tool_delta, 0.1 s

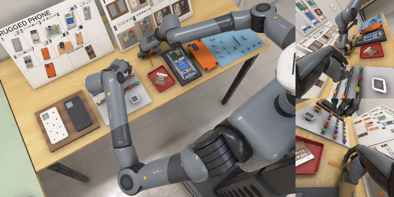R -29 1134 684, 2 100 0, -99 2 -11, 6, tips 17 30 107, 25 62 109, 6 44 75, -13 40 67. L -127 1043 532, 12 98 14, -38 17 -91, 21, tips 17 -28 123, 25 -66 125, 6 -65 125, -14 -66 121. Base. Camera 1147, -3 93 38, 100 3 0

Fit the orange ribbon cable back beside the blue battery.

R501499504500500500501t500500500i500500500m500500499r500500500 L500500500500500500501t500500500i500500500m500500500r500500500 B500500500
